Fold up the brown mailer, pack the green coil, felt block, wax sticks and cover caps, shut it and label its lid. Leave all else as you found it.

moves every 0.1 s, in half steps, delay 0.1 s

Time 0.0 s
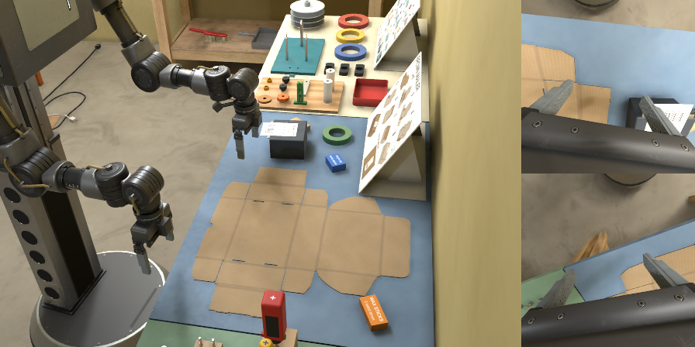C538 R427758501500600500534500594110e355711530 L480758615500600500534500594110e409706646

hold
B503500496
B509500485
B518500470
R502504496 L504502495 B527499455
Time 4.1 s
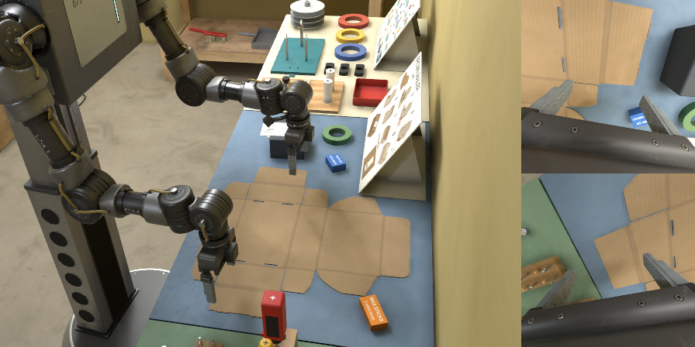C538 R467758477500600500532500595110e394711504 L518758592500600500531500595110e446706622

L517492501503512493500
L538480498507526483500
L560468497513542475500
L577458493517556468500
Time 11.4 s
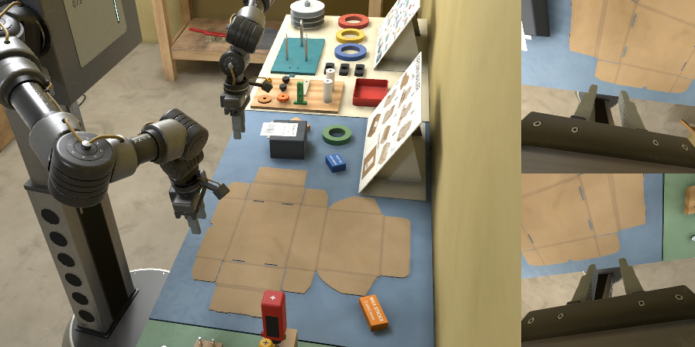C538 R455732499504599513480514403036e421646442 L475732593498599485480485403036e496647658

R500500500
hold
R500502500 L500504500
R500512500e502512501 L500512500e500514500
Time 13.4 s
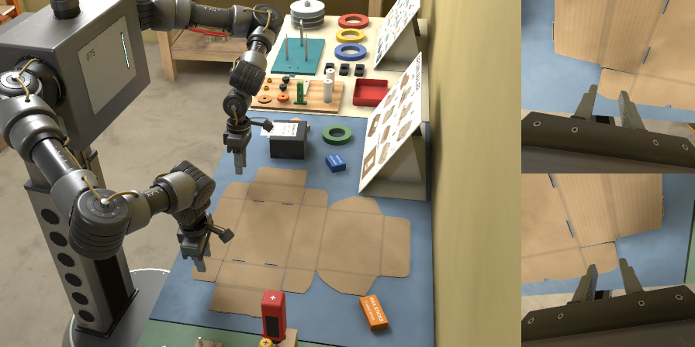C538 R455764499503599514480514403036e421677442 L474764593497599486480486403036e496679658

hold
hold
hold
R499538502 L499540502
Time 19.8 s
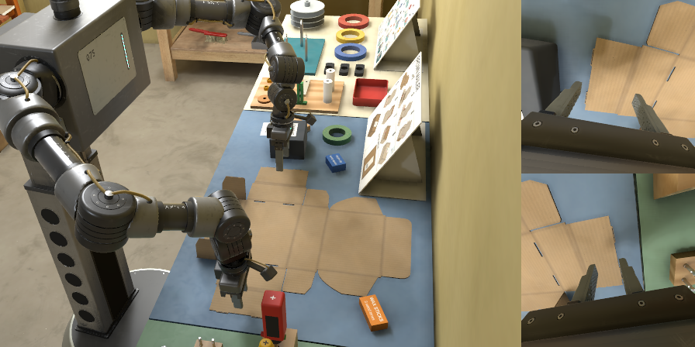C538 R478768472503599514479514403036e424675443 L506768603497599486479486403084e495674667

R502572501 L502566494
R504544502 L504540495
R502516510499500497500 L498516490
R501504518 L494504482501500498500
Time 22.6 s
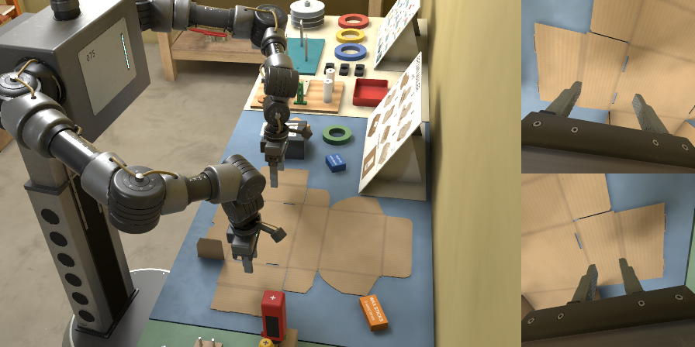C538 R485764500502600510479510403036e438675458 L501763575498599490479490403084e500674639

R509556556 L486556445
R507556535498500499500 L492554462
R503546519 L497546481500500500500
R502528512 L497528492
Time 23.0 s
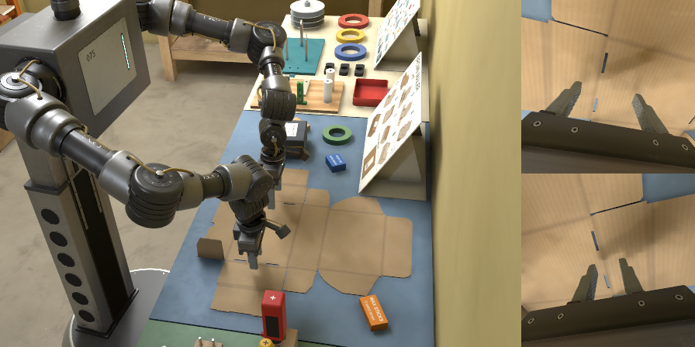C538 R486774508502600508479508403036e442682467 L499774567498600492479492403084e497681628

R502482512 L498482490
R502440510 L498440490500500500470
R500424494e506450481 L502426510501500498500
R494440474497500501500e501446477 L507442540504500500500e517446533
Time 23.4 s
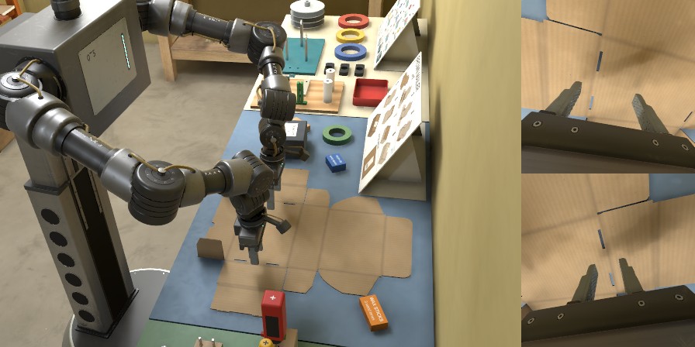C538 R487768510503600508479509403036e443680466 L499768565498600492479491403084e498679627

R490454461495500502500e499442476 L512454559505500498500e517442544
R490456455493500501516e497442475 L516458567507500499488e514442545
R486460434490500502500e488446467 L517462585509500499500e511438552
R481464410488500504500e482440460 L521466602513500499500e506442559
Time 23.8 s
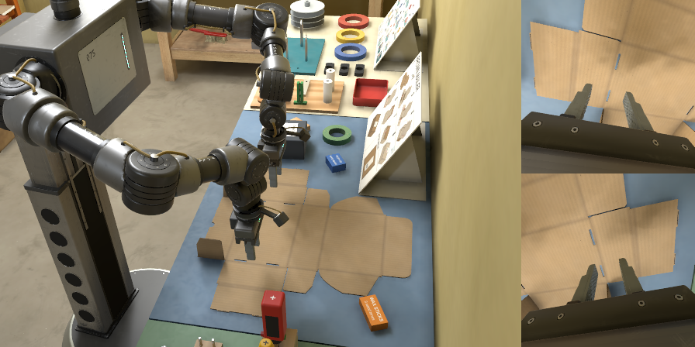C538 R485758500502600504479504402036e442667460 L501758579500600496479496402053e501666637

R479480409e477456460 L520480599e501460570
R483494426 L515494584
R491502459 L509502551
R498502484 L507502520
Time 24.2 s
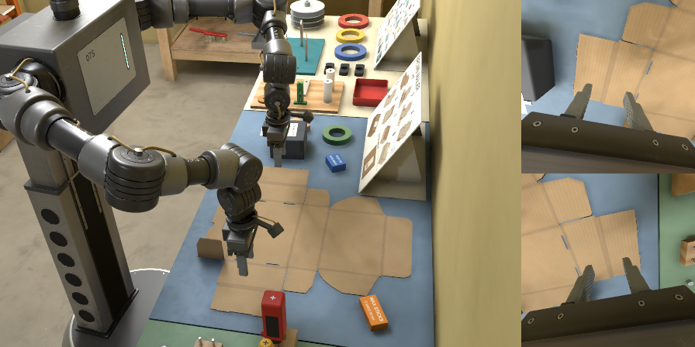C538 R481756487500600500479500402052e438661454 L504755594500600500479500402053e501661647

R501500498
hold
L498500499
hold
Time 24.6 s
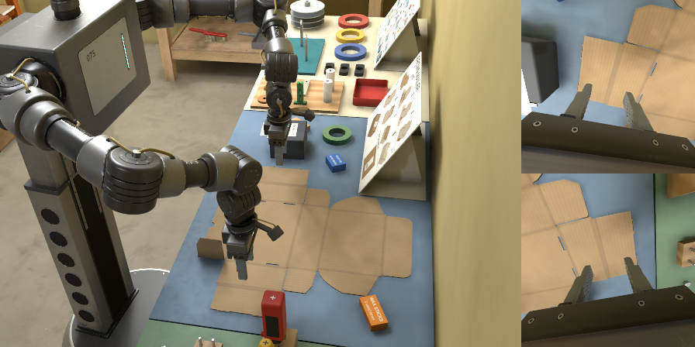C538 R481756485500600500479500402052e437661453 L505756595500600500479500402053e501661649

hold
hold
hold
R494512467509500499484 L505512524490500502532
R487524436519500497500 L511530546481500503500
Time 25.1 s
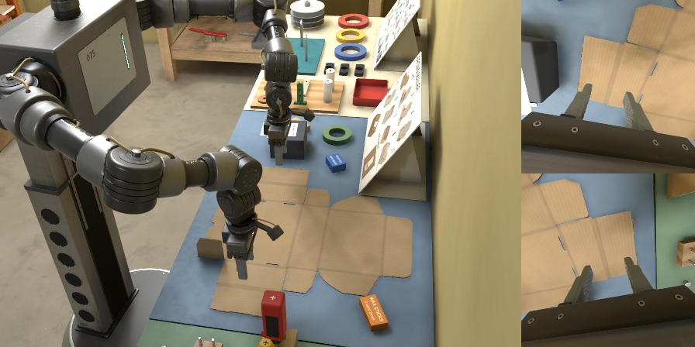C538 R481756486500600500479500402052e437661453 L505756595500600500479500402053e501661649

R484548424521502496500 L513552553479500504500
R488566445517500496500 L508566534481502503500
R493586469510500498500 L505576515
R499590487 L502580505496500500500
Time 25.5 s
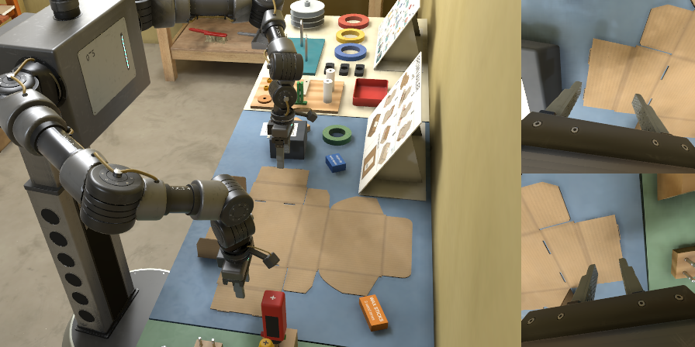C538 R479766474502599512479513403036e428669445 L507766603497599487479487403085e497670664

R501570498 L503560499
R501542503 L499538497
R502516510 L498514490
R503504519 L493504484
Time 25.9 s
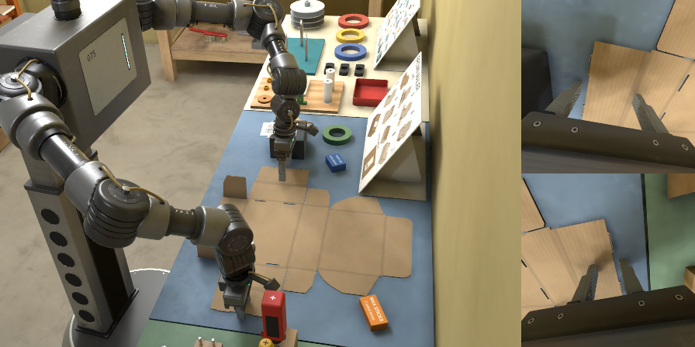C538 R479777473502599514479514403036e428675447 L507776603497599487479486403085e496675663

R503504523 L495502481
R504502521 L499500482
R504500512 L499498487
R504494512 L500492489
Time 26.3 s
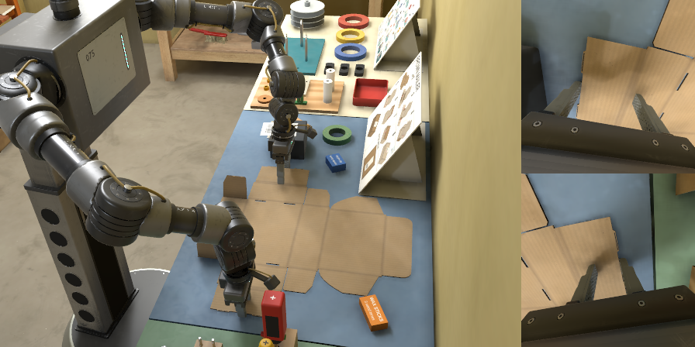C538 R479777475503599512479512403038e429676448 L506777601497599488479488403086e497676660

R504480512 L498478488
R503462514 L499462487
R504452521 L496452479
R506452528 L494450472
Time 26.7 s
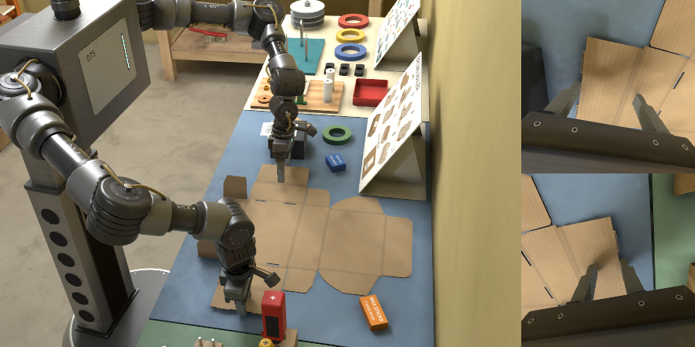C538 R479773475503599512479512403038e429672447 L507772600498599488479488403086e497673660

R508458538 L492458462e509472482
R510466543 L492466458
R509480536 L493480465
hold
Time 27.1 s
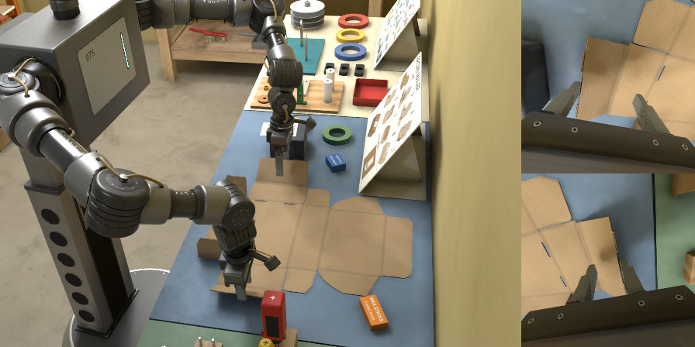C538 R480766480503599512479512403037e430669447 L505765596498599489479488403086e499668657

hold
hold
R497504481 L501506503496500500500
R494512456503500499500 L504516510495500502500
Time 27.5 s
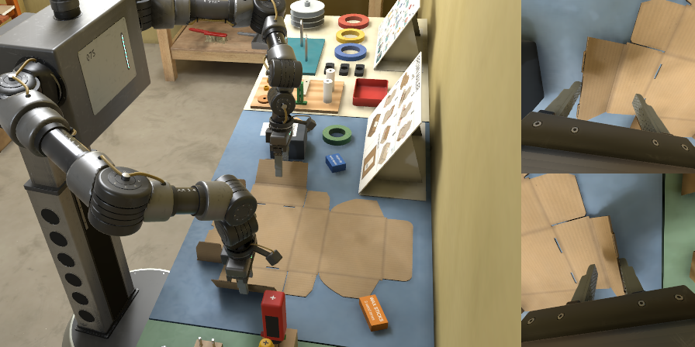C538 R481765482503599513479513403037e431669447 L505764594497599487479487403085e499668657

R489526442e480504481 L507530525
R489538443 L508540534
R492550462 L505548530
R495552476 L503550519
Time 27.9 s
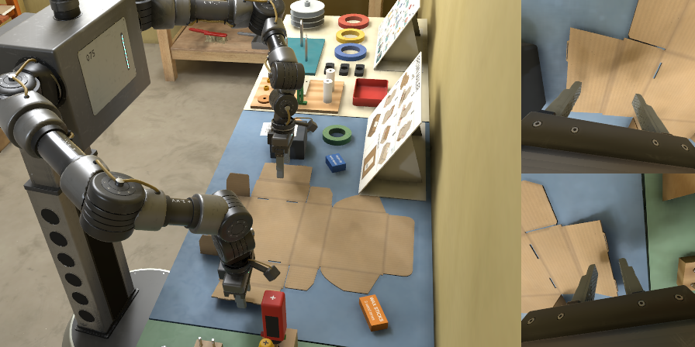C538 R479770473503599514479514403036e428670445 L506769598496599485479485403085e498671660

R499536493 L501534507
hold
R500504500500500500500
R500500500
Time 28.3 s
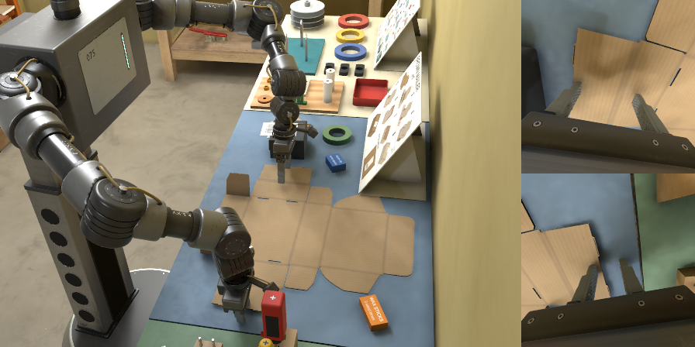C538 R479777470503599514479515403037e427674446 L507776600496599485479485403085e497675661

R500500500
R500486500 L500492500
R501466503 L499472502
R505454519500500500540 L506462511
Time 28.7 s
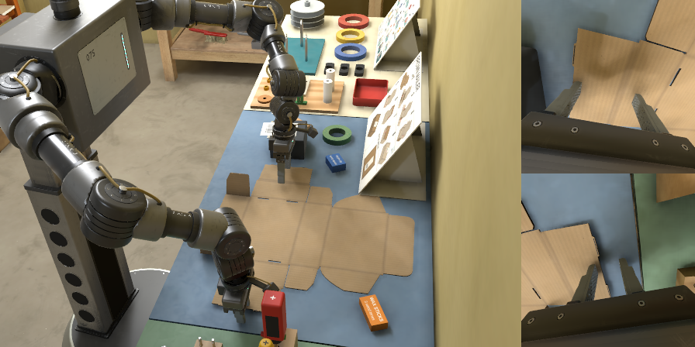C538 R479775470503599514479515403036e427673445 L507775600497599486479485403085e497674662

R506462548499502502540 L515466526501502498500
R509478556497502501540 L518480529
R507492535497502501540 L512492518
R502498510500500500531
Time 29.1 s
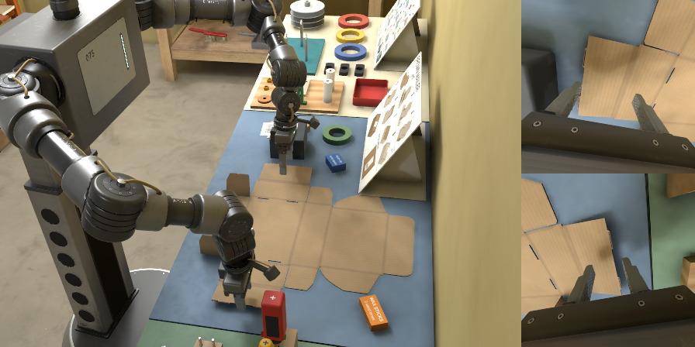C538 R480769477503599514478514403053e429670446 L509769604497599486478486403085e496671665

hold
hold
hold
R501500503
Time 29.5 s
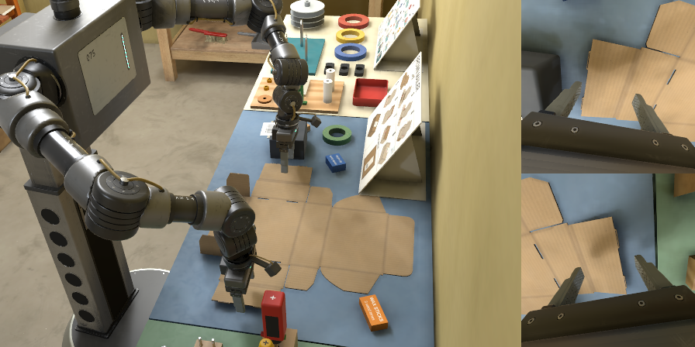C538 R480769478503599514478514403084e429670447 L509769604497599486478486403085e496670665

hold
hold
hold
R498500499
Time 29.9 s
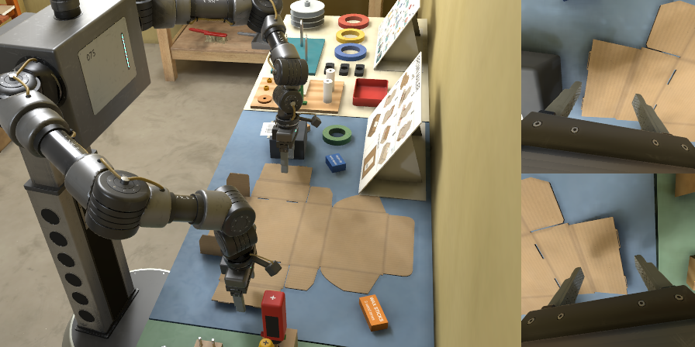C538 R481769478503599514478514403084e430670447 L510769605497599486478486403085e496670665

hold
R499508502 L499512502
R501526507 L500532504502500501500
R501538509500502500500 L500544504
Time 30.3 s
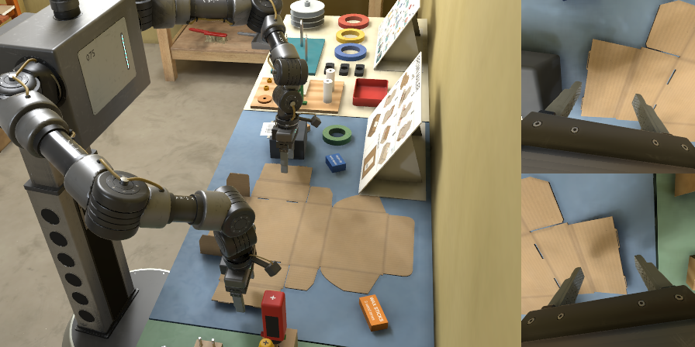C538 R480769478503599514478514403084e430671447 L510770605497599486478486404085e496671665

R501536509 L501538503
R500526504 L498524495
R500514504 L495510481
L491502470
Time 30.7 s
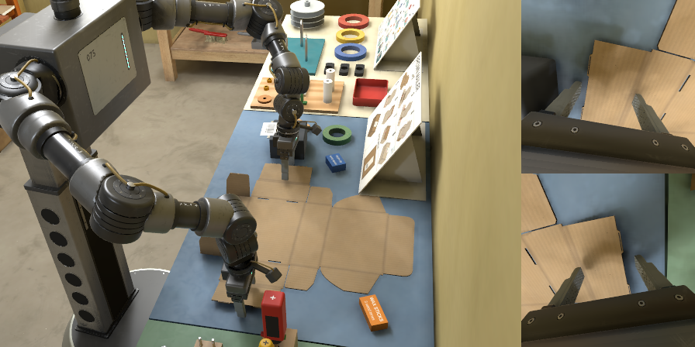C538 R481776479503599514477514404084e431675449 L510777605497599487478487403085e496675663

L490502461
L492502466
L493500469
L494500478497502501500
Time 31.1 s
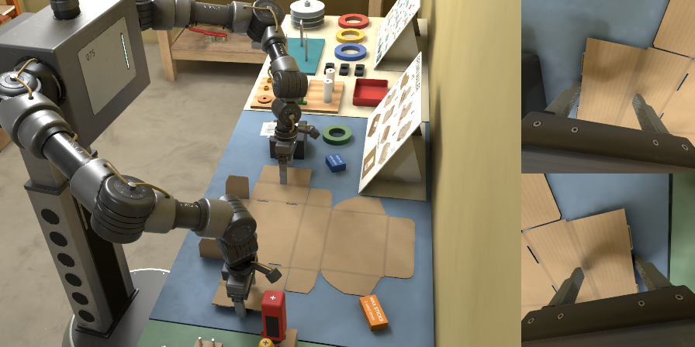C538 R481776480503599514477514404084e431675449 L508777599497599488478487403085e497676658

L497498486
L498486490
L499470491
L499456487e506472502
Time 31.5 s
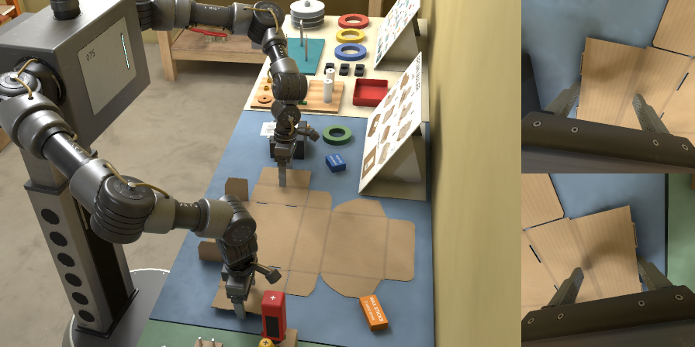C538 R480776479503599513477513404085e431675449 L508775598497599488478488403086e498675657

L497454481e508468497
L494456474
L493462469
L493470471
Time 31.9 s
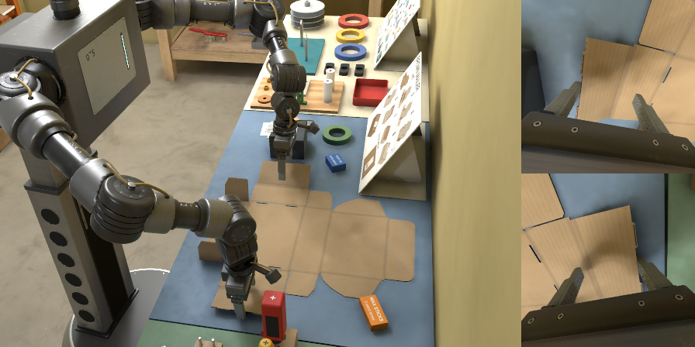C538 R480776479503599513477513404085e431675449 L507767595497599488478488403086e499669656

hold
L498496490
hold
hold
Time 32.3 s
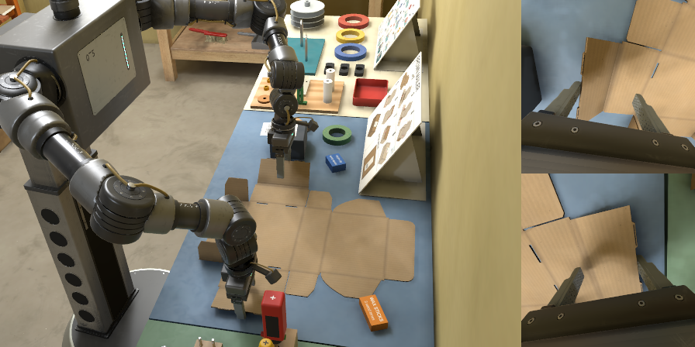C538 R480776479503599513477513404085e431675449 L507764592497599488478488403085e499668654

L496492483
L493482469497498501500
L490478446500498500500
L486486434503498499500
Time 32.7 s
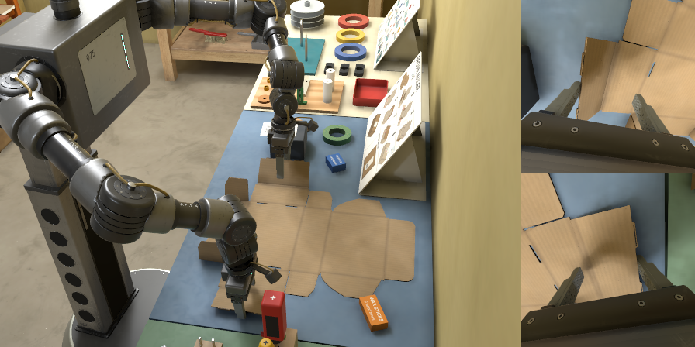C538 R480776479503599513477513404085e431675449 L506763590497599487478487403085e500668653

L485498422504500500500
L483512421504500500500
L484530424503500499500
L484546433503500497500
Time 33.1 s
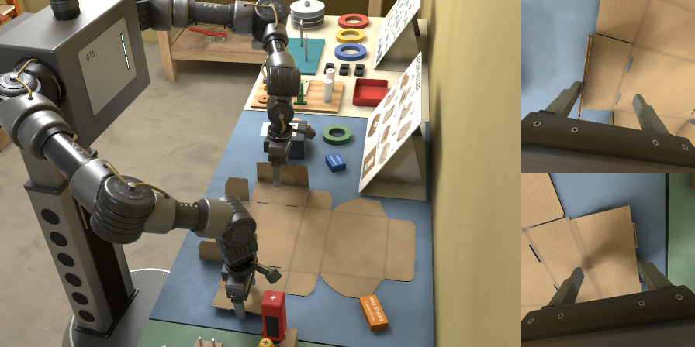C538 R480776479503599513477513404085e431675449 L503762575497600490479490403085e501670635

L488554450503500499500
R502496505 L491554464
R508476508500498500500 L497548481
R512454513 L498538488
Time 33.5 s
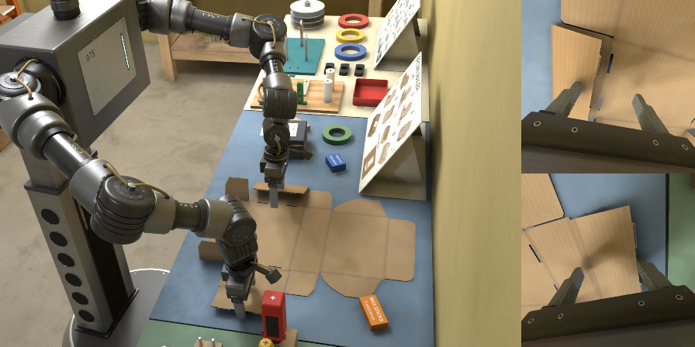C538 R481776479503599513477513404085e431675449 L501772566498600493479492403085e498677625

R516436530 L500522496
R512436548 L500510500
R516444567500498500500
R518460581497498501500
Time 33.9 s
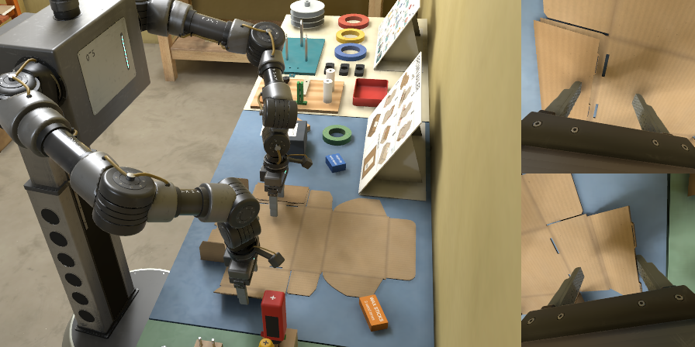C538 R483766484503599513478513403085e433670450 L501776565498600493479492403085e497678624

R520482593e549490555
R521504595496500500500
R520528588496500500500
R517548579496500500500
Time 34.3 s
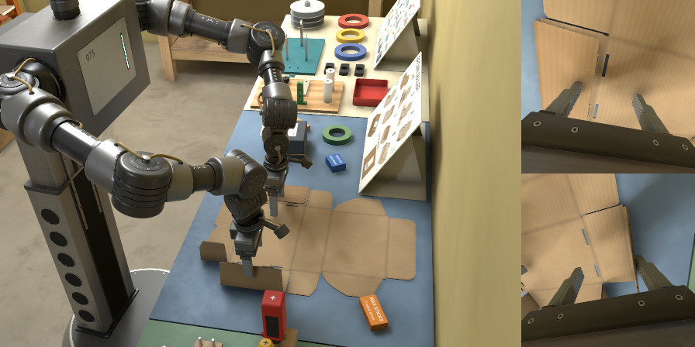C538 R486762500502599510479511403085e441667459 L501776565498600493479492403085e497678624

R513558557
R507556540
R504546521
R502530512500500500488 L500498500498500499488
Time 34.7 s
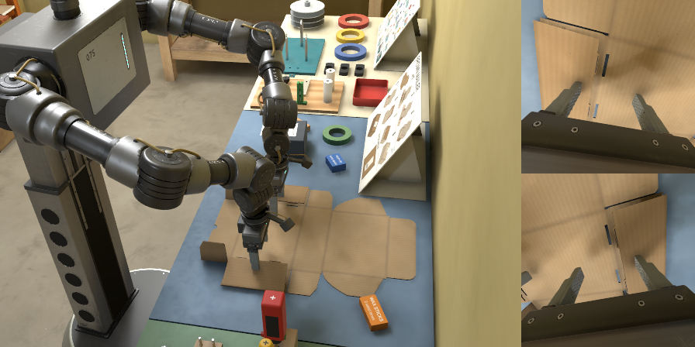C538 R489771511502600508478508403085e447674470 L501776565498600493479492403085e497678624

R502486505 L499466497
R501442498500500500471 L499432502499500502467e514450514
R496420472498500499500 L506416526502500501500
R485428442493500501500 L512424559507500499500
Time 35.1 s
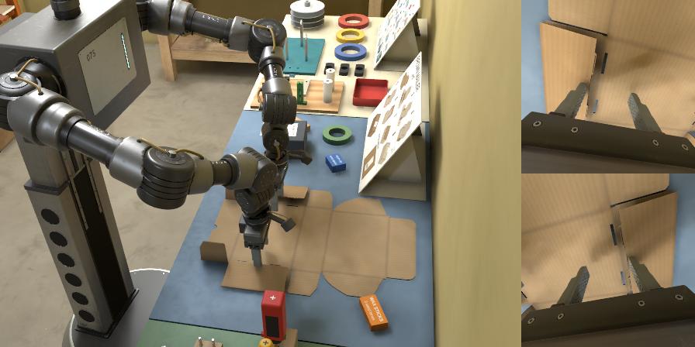C538 R489768513502600508479508403052e447671469 L501768565498600492479492403055e500671626

R479438414490500504500 L516438587512500498500
R478446400488500504500 L521448602513500499500
R479466389 L525468612
R477488393495500502500 L523486607504500500500
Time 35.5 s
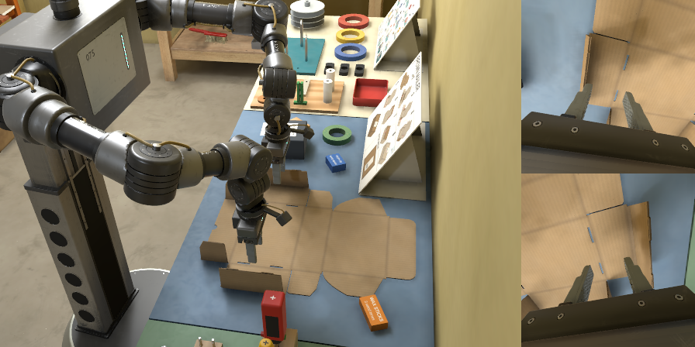C538 R486757499501600502478502402052e444664462 L504757579499600498479498402052e501664635

R482500428 L513500573
R491500468 L507500531
hold
hold
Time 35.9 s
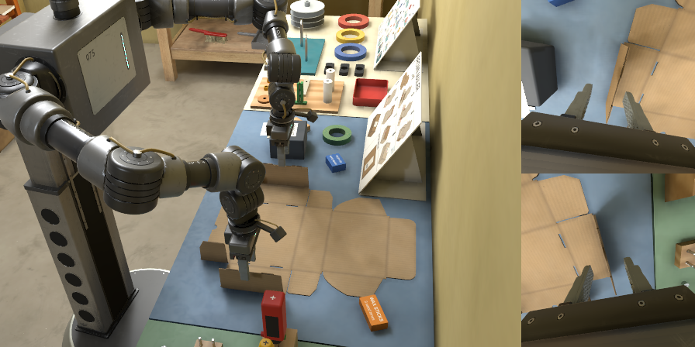C538 R483755484500600500479500402052e437662453 L507756594500600500479500402052e501662648

hold
R507528503500500500492 L498528495500500500492
R515552506500500500468 L498550488500500500468
R513554512 L497554486
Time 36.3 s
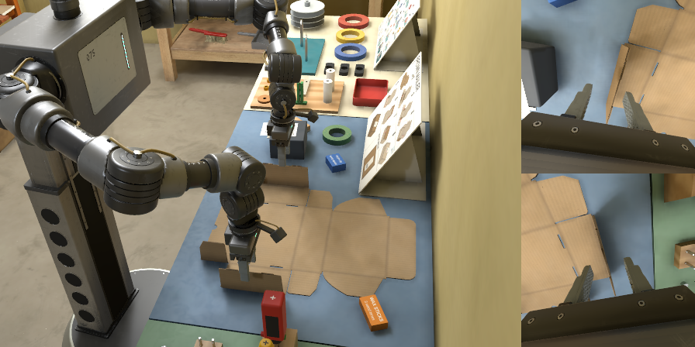C538 R483758484499600500479500402052e439665455 L507759593500600500479500402051e501665647

R512532513 L501530483
R502512510 L498512488
hold
hold
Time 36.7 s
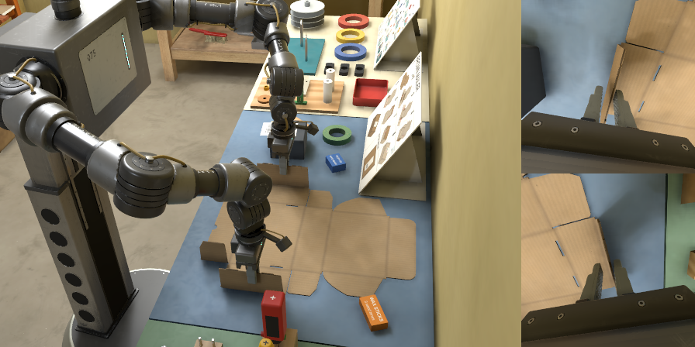C538 R485765486499600500478500402020e440668458 L507764590499600500479500402020e501668644

R500500500501500498480 L499500502500500500480
R502500501
hold
hold
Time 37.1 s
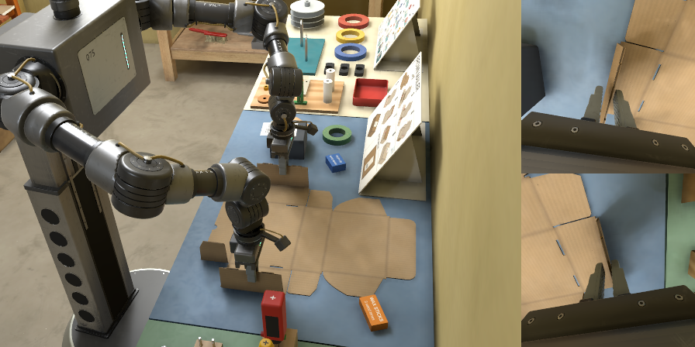C538 R485764486500600500479500402003e440668457 L507764591499600500479500402006e501668644

hold
hold
R500496500 L498496499
R502476505497500501500 L498476495503500499500e504478491
R503454514496500500500 L497454486506498496500e507462473
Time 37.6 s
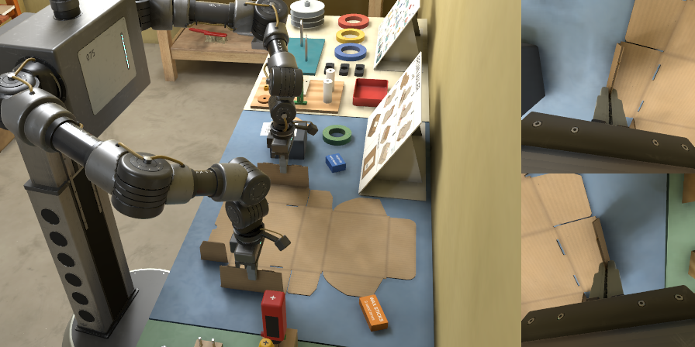C538 R485764486500600500479500402002e440667457 L506764590499600500479500402002e501667644

R506440526488498502500e529448529 L495438474513500495500e508438443
R506442539481500503500e544436555 L491440459519500495500e503430408
R508448549476500505500e556436579 L490448450521500496500e497436386
R510464545479500504500e547456580 L490464455521500496500e492464399
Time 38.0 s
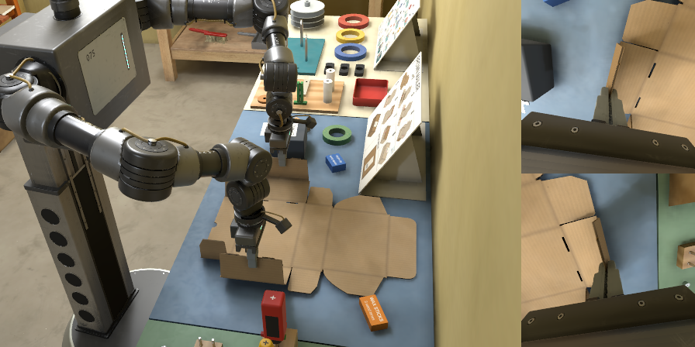C538 R486753491498599489479489403002e447656467 L506753586503599512480512403002e501655628

R503494514497500503500 L497494486504500500500e497496475
R498524480517500496500 L505524519484500502500e506518559
R491546459530500495500 L509544541470500505500e510528612
R491546464531500493534 L507544535467500506534e504532612
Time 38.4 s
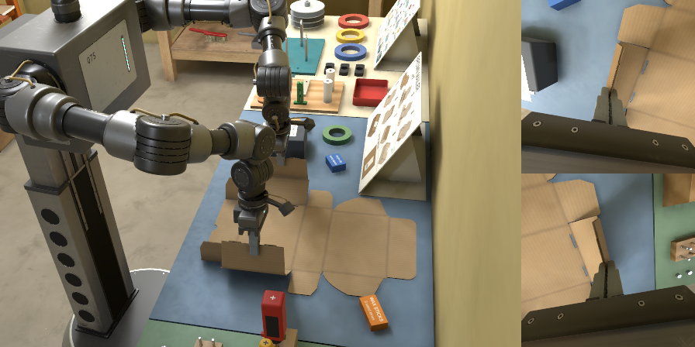C538 R486754491498599488480488403002e445657463 L506754586502599513480513403002e502656632

R494534478521500496500 L503532523479500504500
hold
hold
hold
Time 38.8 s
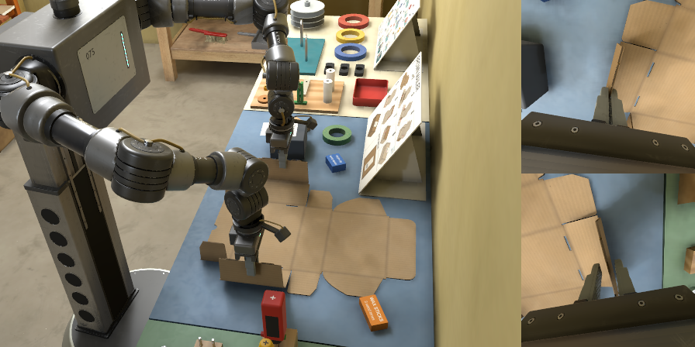C538 R485759488500600500480501402030e441660458 L506759589500600500479500402002e502660642

hold
hold
hold
R506494500 L506496500
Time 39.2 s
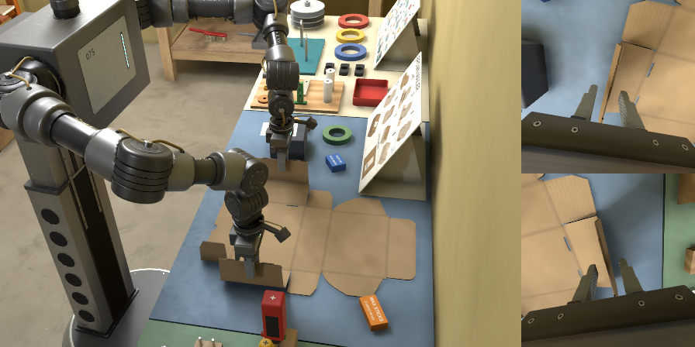C538 R485759488500600500480500402036e441660458 L506759589500600500480500402036e502659642

R535470495 L534470492
R568446491502500501500 L568446483497500501500
R602446490507500499500 L597444469493500501500
R613470495509500499500 L608470463490500502500
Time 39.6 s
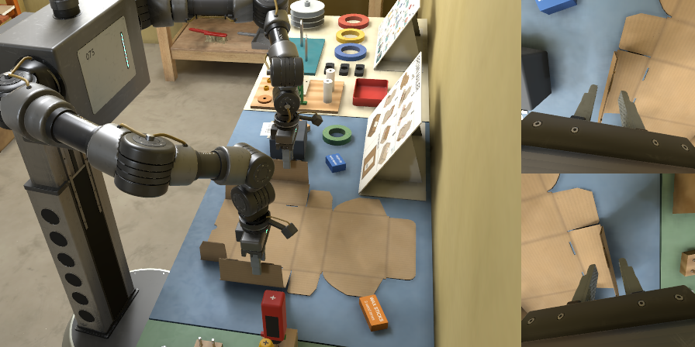C538 R491754487501600501480501402036e444657460 L512754588500600500480500402036e502656640

R606500496510500498500 L600500463488500502500
R589522500510500498500 L583522467489500500500
R566544497510500498500e536558601 L562544476491500501500
R540574502510500496500 L537574483489500500500
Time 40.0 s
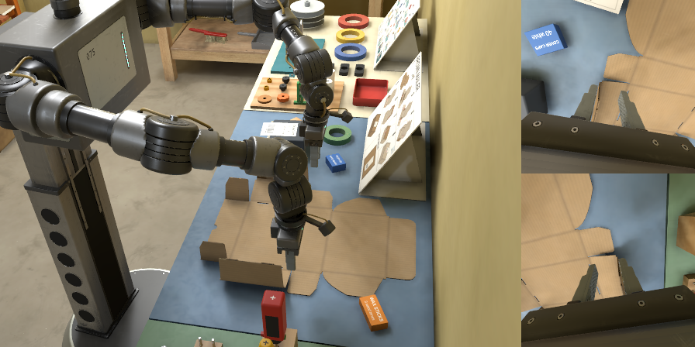C538 R511752485501600507479508402036e453659477 L531752581498600493480493402036e502656632

R518592499509500495500 L513594495488500502500
R503570499 L499568502
R500532500503500499500 L498530499
hold
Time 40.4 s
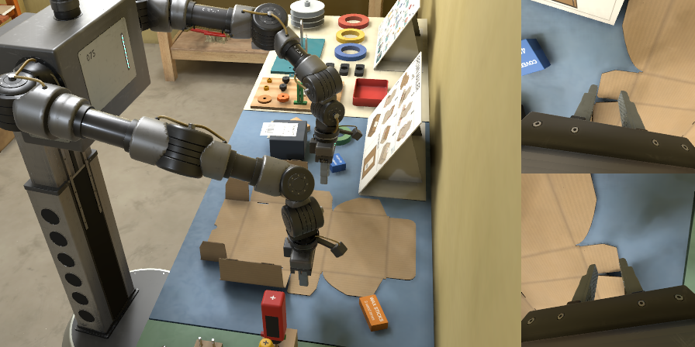C538 R517766485503599514480514403036e455674491 L536766579497599487480486403036e500668628

hold
hold
hold
R501538498 L500536500
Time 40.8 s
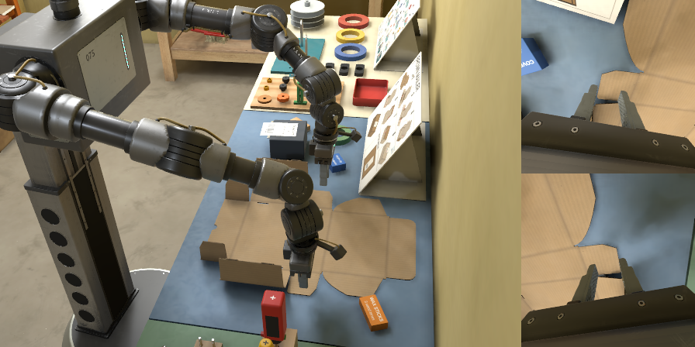C538 R516766486503599514480514403036e455674491 L535766579497599487480487403036e500668628

R501568498498500499500 L500566500498500499500
R497570501e487562527 L498570499
R501540503e492522499 L501542498
R500518511 L498518488
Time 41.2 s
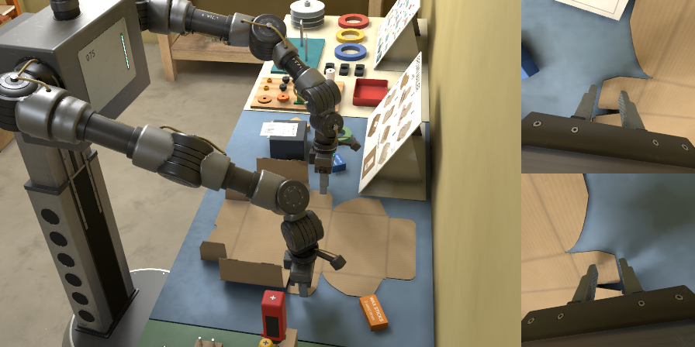C538 R516776485503599513480514403036e454683496 L536776579497599486480486403036e499675625

R501506518 L494504482
R504502521 L493502480
R505500515 L496500483
R505498513
